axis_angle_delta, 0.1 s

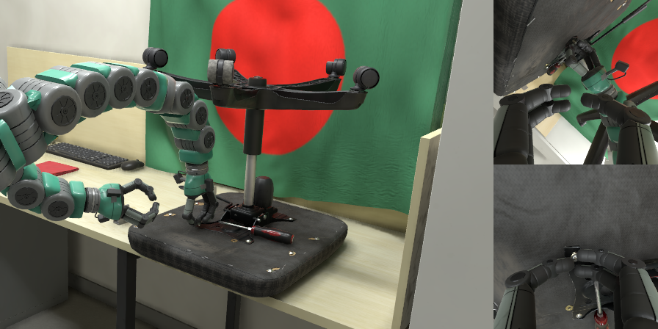R 811 -328 75, 12 -7 -99, 97 -19 13, 1, tips 0 -11 129, 12 9 131, -12 5 129. L 682 -267 157, 75 -65 -13, 57 53 63, 12, tips 0 15 129, 12 -14 130, -12 -14 130. Camera -406 -931 591, 90 36 -25, 38 -92 7

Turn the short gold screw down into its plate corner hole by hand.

right position: -0.2 -0.1 -0.1; rotation: 0.11 -0.08 -0.99 31.3; gripper: 0.0; thumb: 0.0 0.2 -0.1; index: 0.0 -0.4 -0.2; middle: 0.0 0.0 -0.1
left position: 0.0 0.0 0.0; rotation: -0.92 -0.23 0.31 0.1; gripper: 1.2; thumb: 0.0 0.0 0.0; index: 0.0 0.0 0.0; middle: 0.0 0.0 0.0
